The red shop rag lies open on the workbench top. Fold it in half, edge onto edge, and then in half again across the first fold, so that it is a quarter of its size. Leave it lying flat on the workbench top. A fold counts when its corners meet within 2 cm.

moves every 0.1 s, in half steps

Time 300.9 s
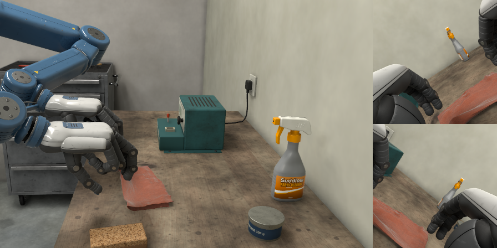C517 R457593445537591518585459533052t522529677i534602678m509602678r486557594l470555584e362582325 L442595492542591505411542481052t522471677i534398678m509398678r486443594l469444585e410532591

hold
hold
L506498501500500502500i500501500m500502500
L518496503499498508500t500496500i500505500m500505500
L535496507496494514500t500493500i500508500m500508500
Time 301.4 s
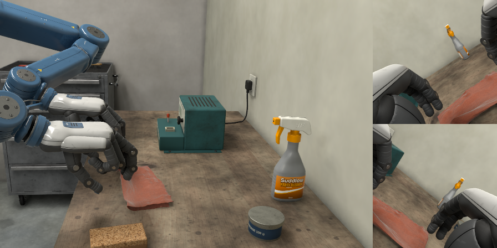C517 R457593445537591518585459533050t521530677i534602678m509602678r486557594l470555584e362582325 L444595492538592505410538480045t521468676i534401678m509401678r486443594l469444585e409531592

L547496511495490520500t500490500i500510500m500510500e495474520
L555498514494488525500t500489500i500511500m500511500e497468518
L557496514492488529500t500490500i500510500m500505500
L555496514492486531500t500492500i500505500m500505500
L552496516492486531500t500497500i500503500m500504500
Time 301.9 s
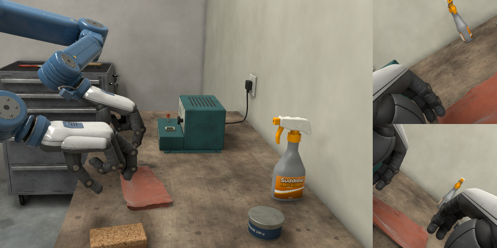C517 R457593445537591518585459533050t521530677i534602678m509602678r486557594l470555584e362582325 L457596496514599502406513467018t521453676i534415678m509413678r486443594l469444585e408525596

L552498516492488527500t500501500i500501500m500501500e501480504
L550504515493490523500t500497499i500503499m500502499r500500499l501500499e502484502
L537520511496494514500t500499500i500501500m500501500r499500500l501500500e503498496
L520536505t500499500i500501500m500501500
L504536501t500495499i499503499m500503499r500500498l500500498
